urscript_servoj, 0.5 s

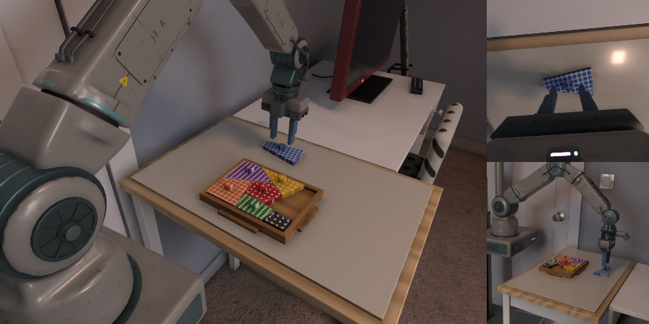R joints 2 48 -3 85 4 47 0, 650 -39 60, 0 0 -100, -10 -99 0, 42. Torso joints 482. Camera -45 -314 501, 71 40 -58, 49 -87 0
servoj([0.0271, 0.8423, -0.0601, 1.4771, 0.0637, 0.8213, -0.0062])
rq_move(157)
set_torso([0.482])

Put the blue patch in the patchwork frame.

servoj([0.0316, 0.8896, -0.0572, 1.4722, 0.0657, 0.7798, -0.0098])
